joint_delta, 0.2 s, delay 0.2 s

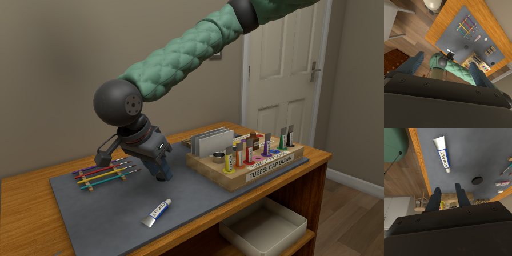R joints 77 31 -109 107 71 -96 1, 640 -130 123, -8 -44 -90, 98 -17 -1, 35. L joints 106 20 -90 82 -76 97 -116, 841 -34 624, 0 0 -100, 0 -100 0, 110. Torso joints 873. Camera 327 302 403, 44 -84 -31, -89 -45 -3

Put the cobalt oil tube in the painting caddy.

R482466470456471510480500 L500500500502500499501500 T501
